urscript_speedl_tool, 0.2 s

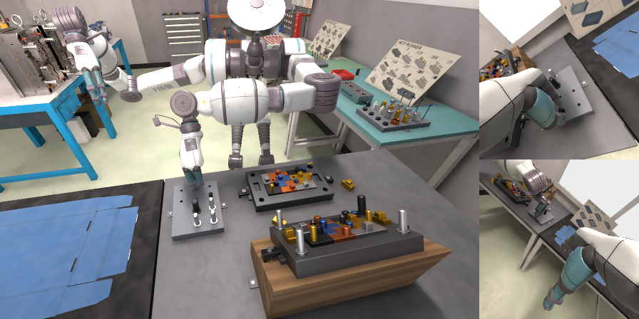R -528 323 792, 0 100 -1, 43 0 -90, 119, tips 21 -14 152, 30 130 154, 6 130 155. L -156 519 501, 0 100 -2, -30 2 96, 10, tips 21 -36 153, 23 -79 155, 9 -54 93. Base. Camera 573, -1 64 77, 100 1 0

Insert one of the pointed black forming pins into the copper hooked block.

speedl(in_tool([0.000, 0.000, 0.000, 0.00, 0.00, 0.00]), a=5) # right
rq_move(0) # right
set_thumb([0.000, 0.000, 0.000]) # right
set_index([0.000, 0.000, 0.000]) # right
set_middle([0.000, 0.000, 0.000]) # right
speedl(in_tool([-0.002, 0.003, 0.011, 0.00, 0.00, 0.00]), a=5) # left
rq_move(234) # left
set_thumb([0.000, 0.000, 0.000]) # left
set_index([0.000, 0.000, 0.000]) # left
set_middle([0.000, 0.000, 0.000]) # left
set_base([0.000, 0.000, 0.00])
